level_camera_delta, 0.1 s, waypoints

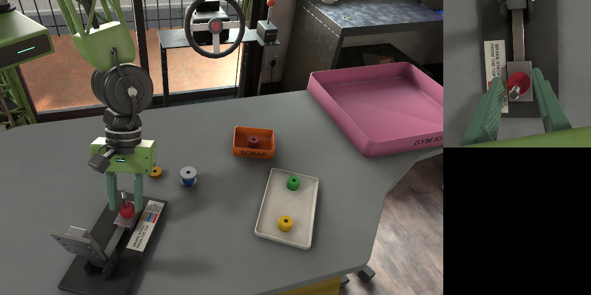R -160 559 420, -1 92 -39, -100 0 3, 37. Base. Camera 613, 3 67 74, 100 -5 0

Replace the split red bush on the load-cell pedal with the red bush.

R508449510500499500508 B500500500
